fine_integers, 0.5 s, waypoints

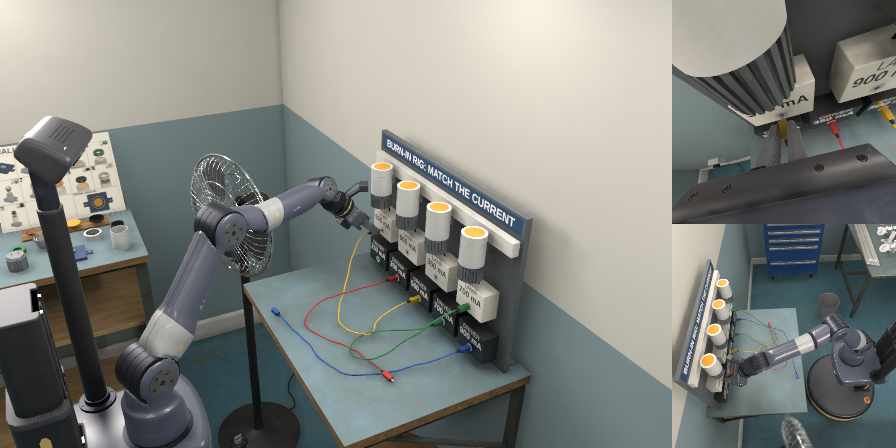R 756 215 1044, 72 -1 -70, -1 -100 1, 12. Base. Camera -15 -1159 1901, 38 80 -47, 90 -43 -1
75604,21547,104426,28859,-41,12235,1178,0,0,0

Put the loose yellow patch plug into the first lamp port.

77249,21479,104458,28858,-47,12245,0,-27,-2,4
